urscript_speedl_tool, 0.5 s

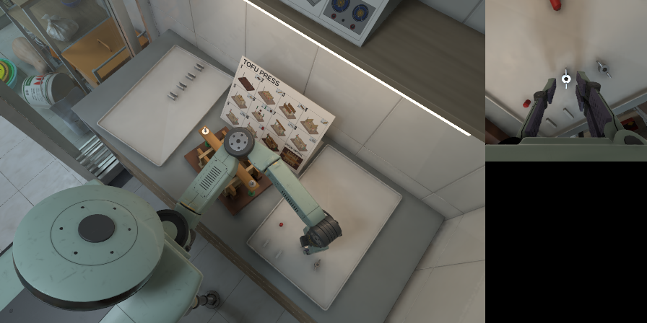R 241 1157 172, 0 100 1, 22 1 -98, 36. Base. Camera 1212, 1 92 39, 100 -1 0

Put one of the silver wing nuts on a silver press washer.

speedl(in_tool([0.002, 0.000, 0.032, 0.00, 0.00, -0.03]), a=5)
rq_move(179)
set_base([0.000, 0.000, 0.000])
